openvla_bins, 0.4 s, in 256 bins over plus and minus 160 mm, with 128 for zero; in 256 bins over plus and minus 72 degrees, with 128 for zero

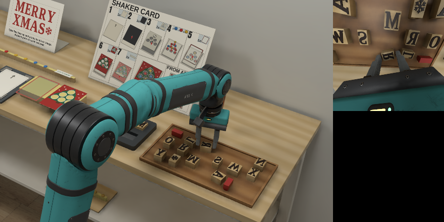R 123 96 1702, -4 80 59, -97 -18 17, 41. Camera 1923, 4 -80 -59

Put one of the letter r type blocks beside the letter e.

128 129 129 128 128 128 94
